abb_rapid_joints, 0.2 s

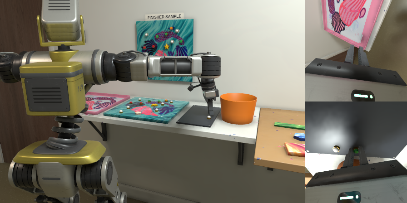R joints 108 91 -120 89 -98 78 -91, 348 -577 23, 1 -14 -99, 100 2 0, 16. L joints 116 80 -117 126 -104 56 -59, 445 282 131, 54 -20 -82, -77 28 -57, 14. Torso joints 340. Base. Camera -869 -394 416, 96 8 -27, 8 -100 -2
T_ROB_R: MoveAbsJ [108.4,90.9,-120.1,89.2,-98.2,77.8,-90.8], vmax, fine, tool0;
T_ROB_R: g_MoveTo 16.4;
T_ROB_L: MoveAbsJ [116.4,80.2,-116.5,126.4,-103.9,55.8,-59.0], vmax, fine, tool0;
T_ROB_L: g_MoveTo 14.3;
Set_torso [340.0];
Set_base [0.0,0.0,0.0];

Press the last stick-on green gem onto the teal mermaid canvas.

T_ROB_R: MoveAbsJ [108.5,90.9,-120.0,89.2,-98.2,78.0,-90.8], vmax, fine, tool0;
T_ROB_R: g_MoveTo 0.3;
